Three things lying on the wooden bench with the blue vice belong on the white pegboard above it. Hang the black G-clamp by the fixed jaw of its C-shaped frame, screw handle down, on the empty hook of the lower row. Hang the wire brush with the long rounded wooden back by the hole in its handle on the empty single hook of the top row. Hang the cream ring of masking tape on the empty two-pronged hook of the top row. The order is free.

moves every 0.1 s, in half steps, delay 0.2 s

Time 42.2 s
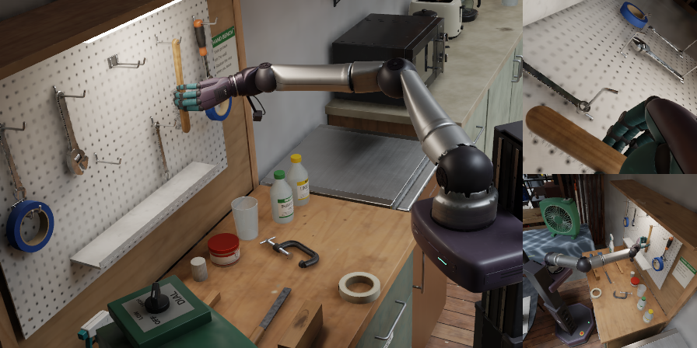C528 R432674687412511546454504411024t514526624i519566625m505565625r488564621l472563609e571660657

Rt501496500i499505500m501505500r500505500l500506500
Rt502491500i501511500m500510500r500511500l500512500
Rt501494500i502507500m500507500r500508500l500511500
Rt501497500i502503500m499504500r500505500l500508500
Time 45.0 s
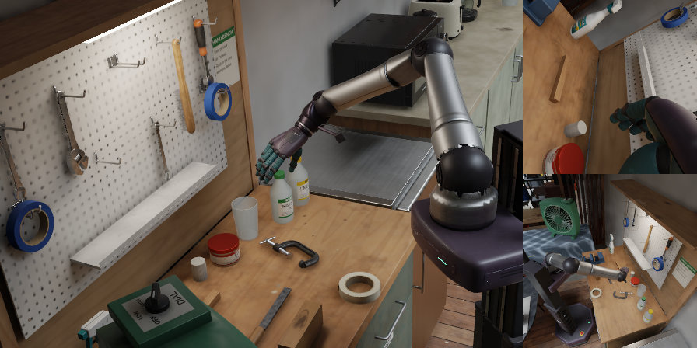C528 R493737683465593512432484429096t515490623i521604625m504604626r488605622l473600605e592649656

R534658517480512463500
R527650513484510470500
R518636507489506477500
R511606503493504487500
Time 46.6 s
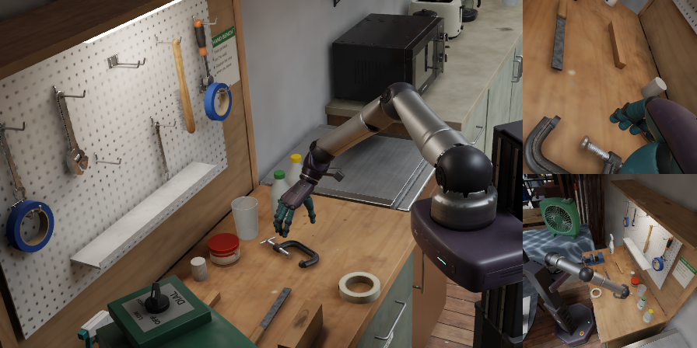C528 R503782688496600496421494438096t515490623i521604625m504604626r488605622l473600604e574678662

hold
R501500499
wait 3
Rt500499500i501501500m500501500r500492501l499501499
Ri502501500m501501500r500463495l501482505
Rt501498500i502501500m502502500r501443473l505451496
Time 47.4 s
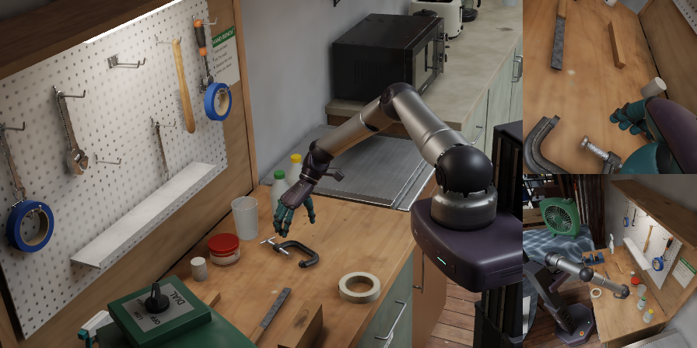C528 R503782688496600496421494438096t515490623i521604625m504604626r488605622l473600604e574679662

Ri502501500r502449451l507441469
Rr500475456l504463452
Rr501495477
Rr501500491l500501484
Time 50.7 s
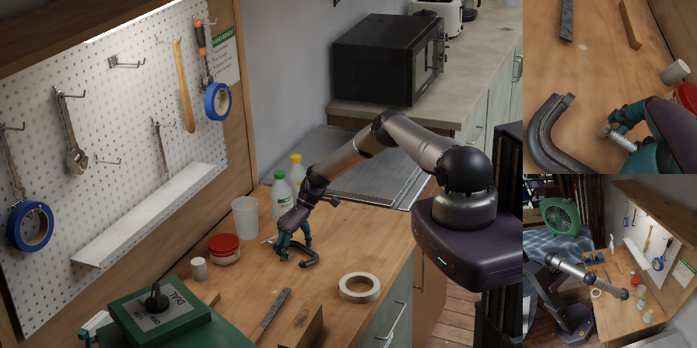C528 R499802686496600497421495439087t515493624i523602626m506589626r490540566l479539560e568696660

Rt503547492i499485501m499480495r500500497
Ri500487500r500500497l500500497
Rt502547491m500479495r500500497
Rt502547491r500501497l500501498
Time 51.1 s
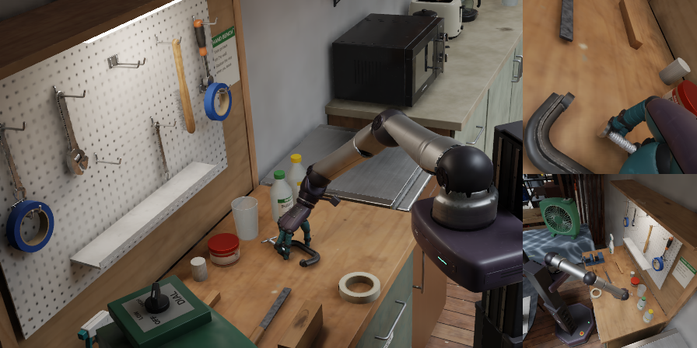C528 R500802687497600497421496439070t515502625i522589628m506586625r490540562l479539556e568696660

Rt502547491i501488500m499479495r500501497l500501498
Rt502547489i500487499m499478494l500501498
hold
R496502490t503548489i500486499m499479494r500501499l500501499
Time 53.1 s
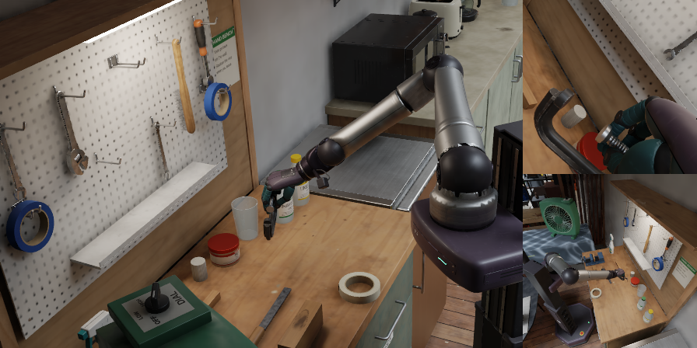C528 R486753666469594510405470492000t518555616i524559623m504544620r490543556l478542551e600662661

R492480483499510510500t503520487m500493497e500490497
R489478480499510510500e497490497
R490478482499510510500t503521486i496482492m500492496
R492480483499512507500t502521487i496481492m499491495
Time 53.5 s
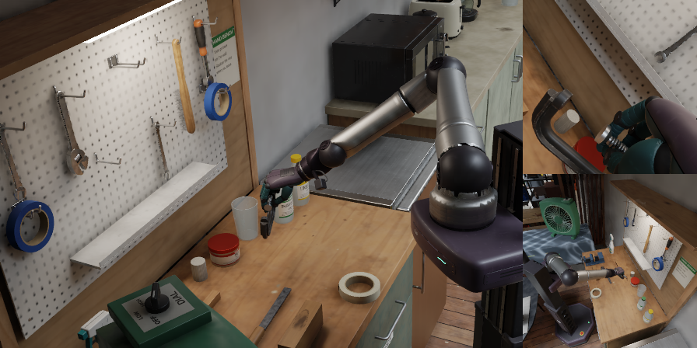C528 R484749664465593512406465498000t518555617i524559624m505544621r490543556l478542551e602662661

R493482484499512507500i496481491
R490478479497514508500t502521486
R473456459494528520500t503522485i495481491
R458432435491544531500t503522486m499491495
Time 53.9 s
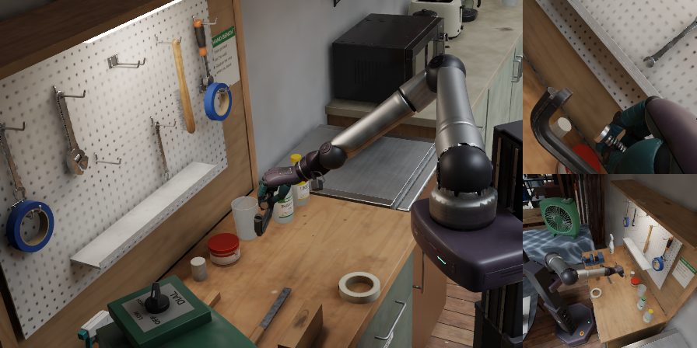C528 R483747662462592514408461504000t518555618i525558624m505543621r490543556l478542551e602662661

R445416417487556541500
R441414409484560547500i499483493
R438416409482560549500i499482492m499490494e398568511
R436420411479558549500e380584507
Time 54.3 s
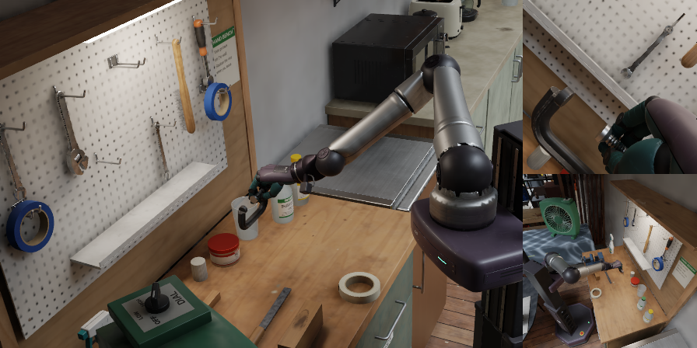C528 R476737653452586519418449524000t518555618i521560624m505543621r490543556l478542551e597662661

R435424412476556552500
R432426412472554554500
R428430414470550555500
R425434417469548557500
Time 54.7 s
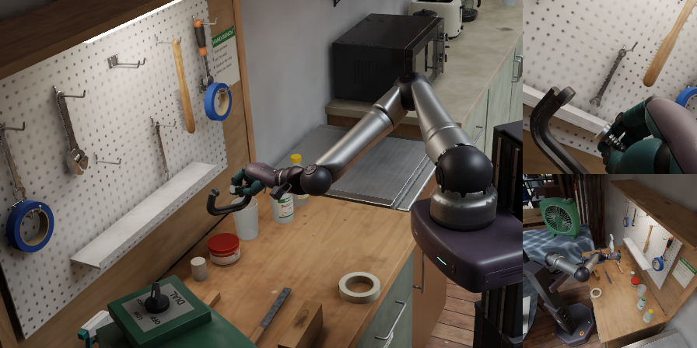C528 R464723639437573528448434555000t517555618i522560625m505542621r490543556l478542551e579674662

R422438419466544559500e343580422
R421440421465542561500t503523485e353570412
R418442426463538562500e364560401
R415448432463536562500e376550392
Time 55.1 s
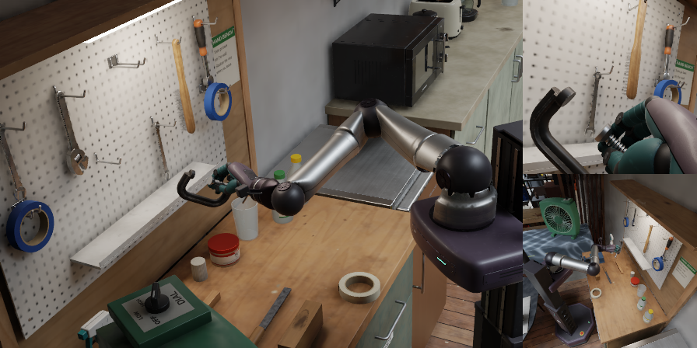C528 R449709625424554536493438578000t517555618i522560625m505542620r490543556l478542551e546690650

R408448442462532564500
R402454450460528562500
R401464469463522557500
R405472484469516548500
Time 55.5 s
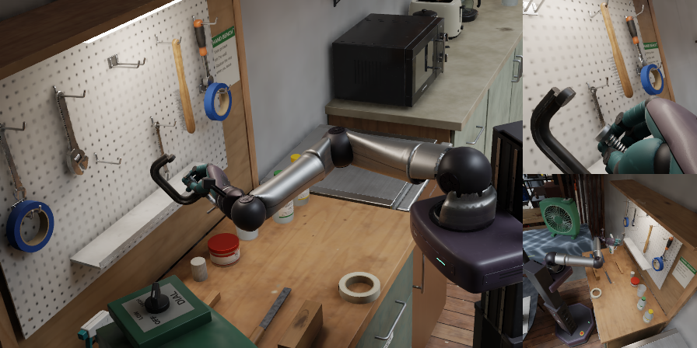C528 R433700614416534543528460587000t517555618i522560625m505542621r490543556l478542551e526698632

R422482501480508534500
R443488508489504520500
R469494508
R487496504499500504500
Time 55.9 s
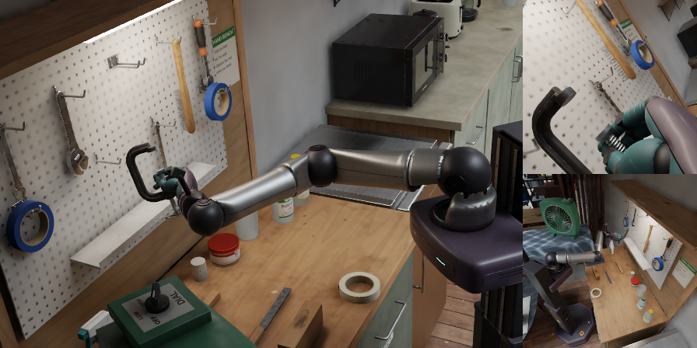C528 R419695611414521546543483589000t517555618i522560625m505542621r490543556l478542551e519699621

hold
hold
hold
hold
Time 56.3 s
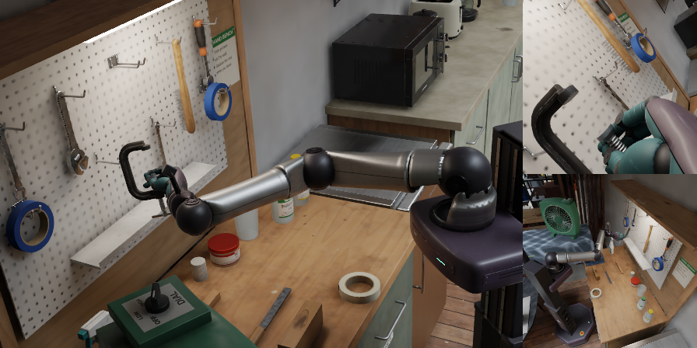C528 R415694612413518546545487589000t517556618i522560625m505541620r490543556l478542551e517698618

hold
R504498501
Ri498481492
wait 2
R503498503500494503500
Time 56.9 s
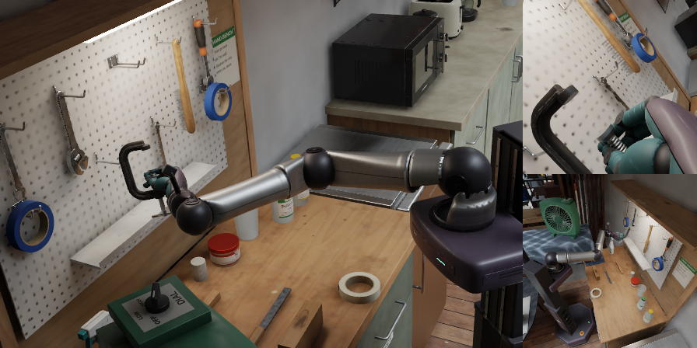C528 R415694613413518546544487589000t517556618i522560625m505541620r490543556l478542551e517698618

R501500504501486504500e514508523
R500502508504476507500
R497506511506466508500
R496506513507460510500
R496506513507456510500
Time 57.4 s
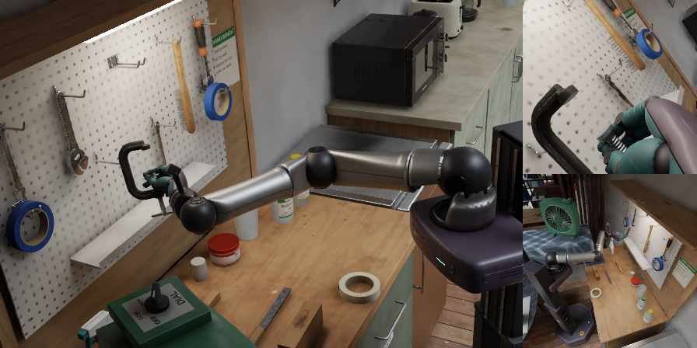C528 R414694613410516540539487591000t517556618i522560625m505541620r490543556l478542551e519700622

R497504511508456511500e557514565
R497506511508454511500
R497506511508454511500
R496506513507454513500
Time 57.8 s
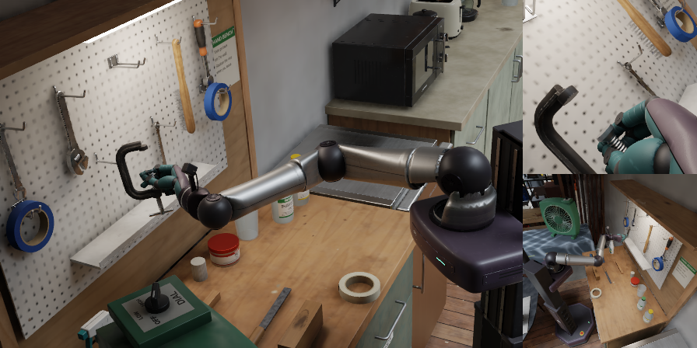C528 R413695615402509519517484597000t517556618i522560625m505541620r490543556l478542551e528701633

R496506513507454513500
R494506511508454511500
R494506511508456511500
R496504510507460510500
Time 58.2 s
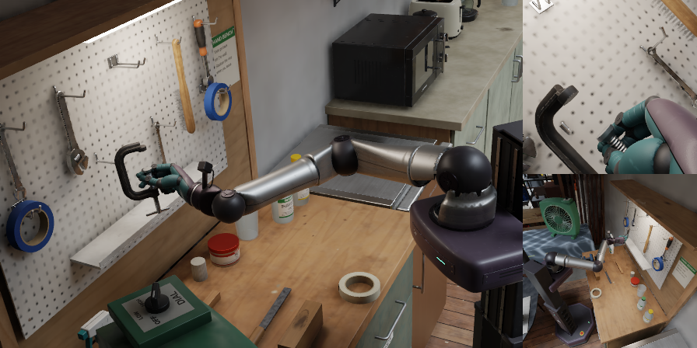C528 R411696616401501490490480597000t517556618i522560625m505541620r490543556l478542551e540703644

R497504508506470508500
R499502504503478506500
R500502503
R503500500501494501500
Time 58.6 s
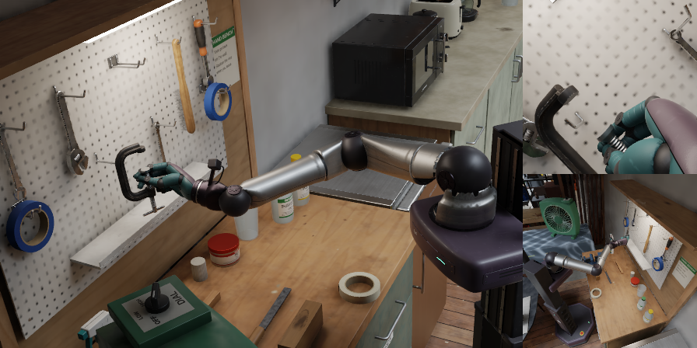C528 R410697617405497469471475592000t517556618i522560625m505541620r490543556l478542551e545704648

hold
hold
hold
hold
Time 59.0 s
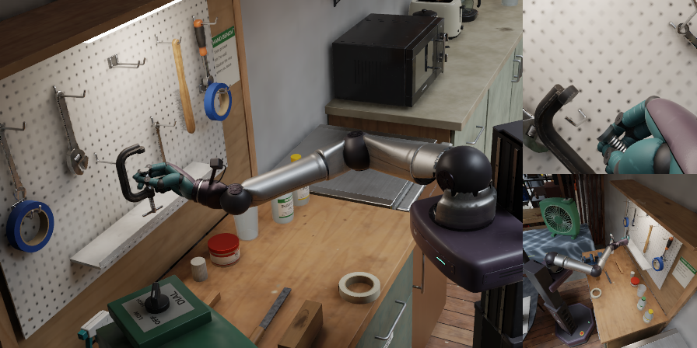C528 R409698617406496465467474591000t517556618i522560625m505541620r490543556l478542551e546704648

hold
R503496497
Re499504499
hold
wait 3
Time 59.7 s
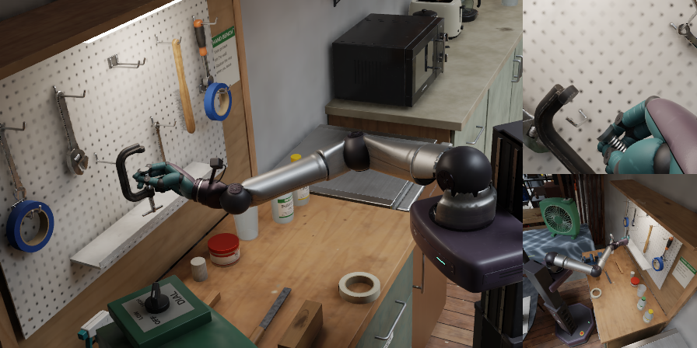C528 R409697617406496465467474591000t517556618i522560625m505541620r490543556l478542551e546705648

R490498504
R473498513
R455500523m499492495
R445502527
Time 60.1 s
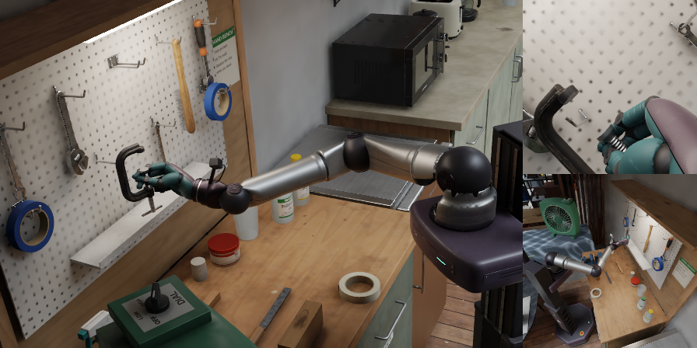C528 R408697618406496465467474591000t517556618i522560625m505541620r490543556l478542551e545705647

R448508527
R455514523
R470522516
R483528508
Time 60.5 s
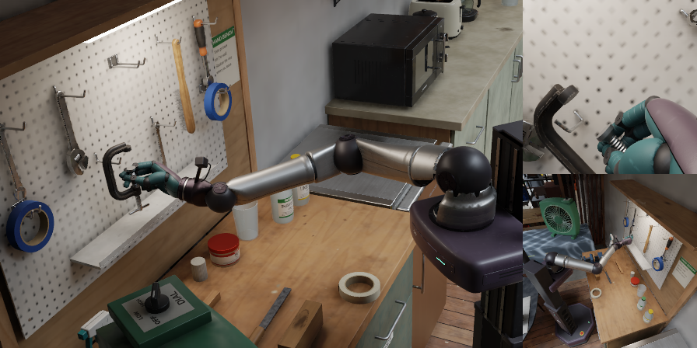C528 R398699622406496465467474591000t517556618i522560625m505541620r490543556l478542551e539704643

R494528503
R500526500
hold
R504508499
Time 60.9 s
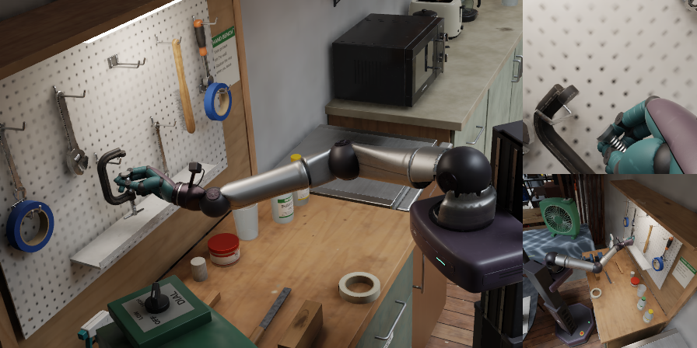C528 R396703624406496465467474591000t517556618i522560625m505541620r490543556l478542551e537706641

hold
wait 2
R504504499t501512493i499490496m500496497
Rt499500500i500499500m500499500
Rt500498500i500502500m500502500
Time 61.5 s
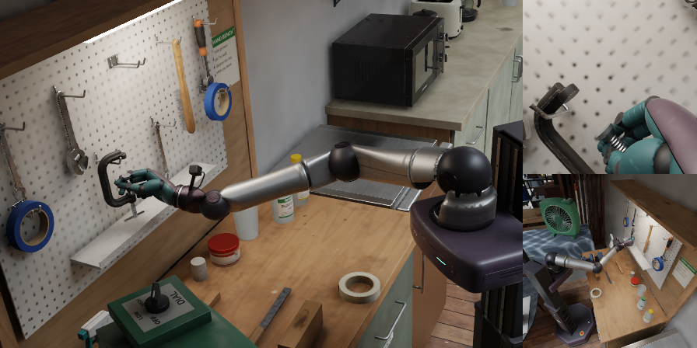C528 R396704624406496465467474591000t517556618i522560625m505541620r490543556l478542551e537707640

Rt500496500i499504500m500504500
Rt499486503i500509500m501518502r500499502l500499501
Rt498470506i500518500m501529505r500500504l501497503
Rt497470506i501513500r500499504l500499504
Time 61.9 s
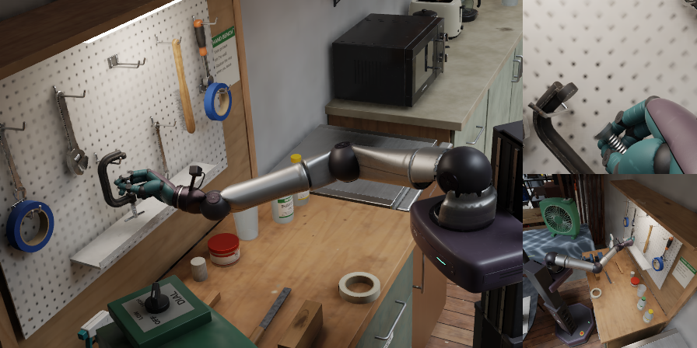C528 R396705624406497465467474591000t518554618i523563625m505543620r490543556l478542551e537707640

Rt498478503i501504500m500516502r500497504l500500505
Rt499489501m500508501r500497504l501499505
Rr500498504
Rt500497500r500500502l501499503
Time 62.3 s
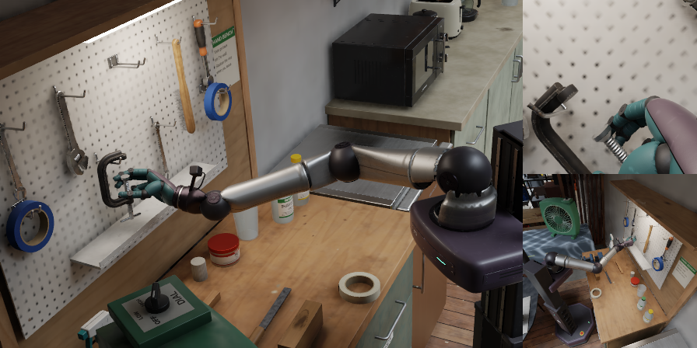C528 R396705624406496465467474591037t515523624i523578625m506572625r490541561l478540555e537707640

Rr500500502
Rr500501501
Rr500501501
R508500506
R518502518
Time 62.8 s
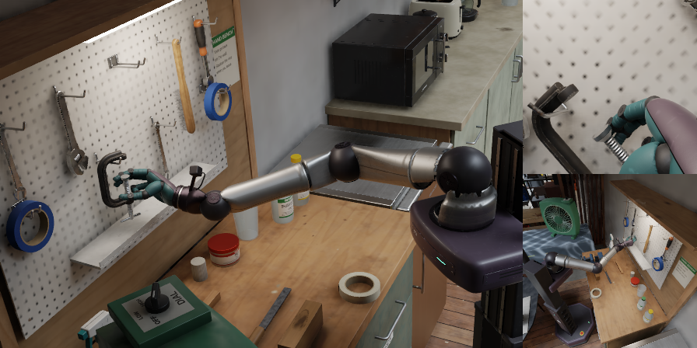C528 R396705624406496465467474591043t515518624i524576625m506576625r490540565l479539560e537707640

R541504530e540510528
R566506533e558514541
R586506524e575514550
R595504507e579510548
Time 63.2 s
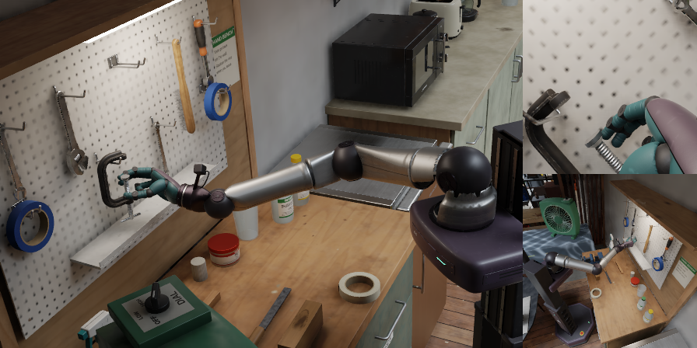C528 R401705628406496465467474591043t515518624i524576625m506576625r490540566l479539560e542709644

R586502493e571508540
R569502487
R545502489
R524502493
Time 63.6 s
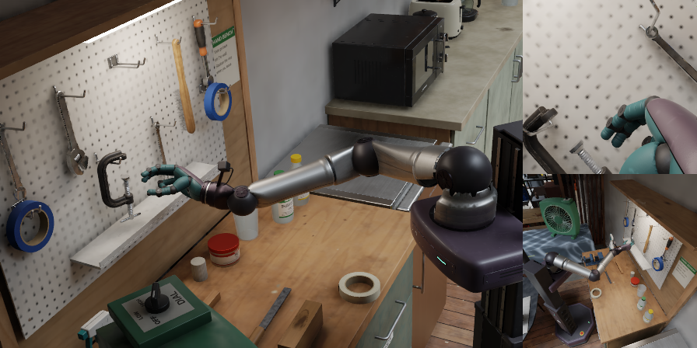C528 R414706629406496465468474591043t515518624i524576625m506576625r490540566l479539560e552710650

hold
R506500497
hold
hold
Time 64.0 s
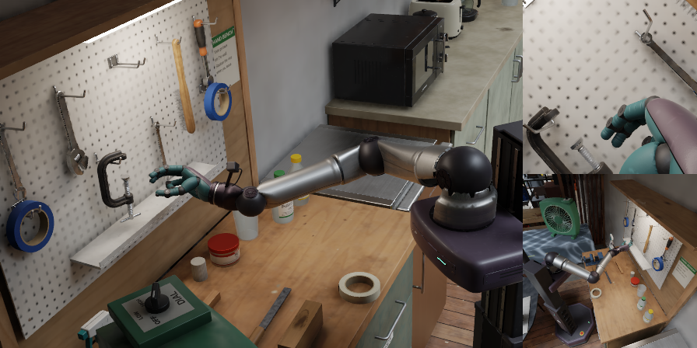C528 R418706628406496465467474591043t515518624i524576625m506576625r490540566l479539560e556711652

hold
Rt500496501i500505501m500502500r500500501
Rt500488502i499514502m500510501r500497512l500499504
Rt500478500i498523500m499520501r498512541l501500525
Rt500476498i497521498m498525500r497546553l497524545
Rt500483497i498514497m498519499r497564538l492558538
Rr499552513l492561515
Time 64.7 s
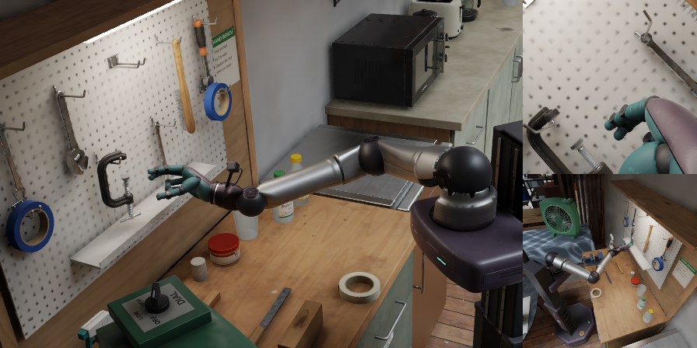C528 R418706628406496465467474591078t515501626i522596627m506592627r489543597l480537578e556711652

Rr501521500l496536497
Rr501509498l500512495
R506500497r500504499l501506497
R520500489
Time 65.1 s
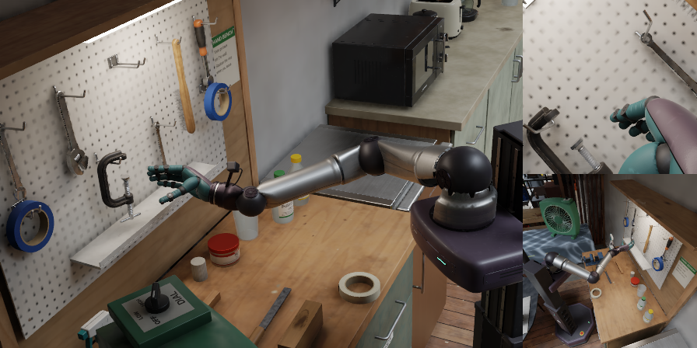C528 R418706628406496465467474591096t515488623i521605624m504606626r488603623l471599605e556711652

R542500477t500510501i500495501m500495499r500494500l500498501
R574500463499498496500t500517501i500488501m500489499r500488500l500492504
R600500451497498489500t500515501i500486501m500488500r500488500
R627504452496498470500t500513500i500489499m500487500r500489500l500495502
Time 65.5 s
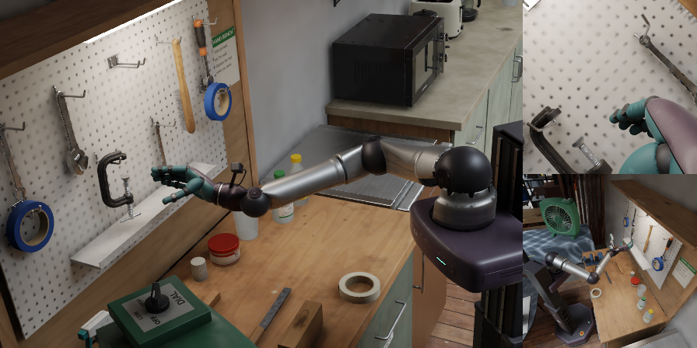C528 R421706626406496465467474591093t515494624i521601625m504602625r488602622l472602604e558711653

R643512459493498450500t500514500i500490499m500488500r500488500l501491503
R653526472493500434500t500514500i500489500m500488500r500488500l501480503e598342547
R656540483492502424500t500505500i500487500m500488500r500488500
R654550493492504421500t500502500i500494500m500490500r500490500l500494500e586314507
